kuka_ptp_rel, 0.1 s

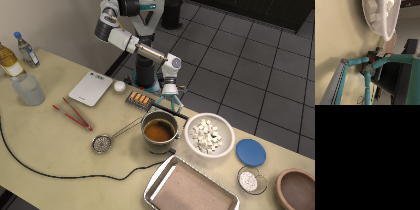R joints 115 12 -118 86 -131 68 -53, 793 -21 46, 83 -18 -52, 38 -51 77, 9, tips 0 0 200, 14 8 146, -14 8 146. Torso joints 280. Base. Camera 1333 -242 1040, -55 15 -82, 22 97 3

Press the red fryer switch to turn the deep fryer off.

PTP_REL {A1 0.73, A2 -0.04, A3 0.34, A4 1.46, A5 0.43, A6 1.15, A7 0.59}
GRIP(8.5)
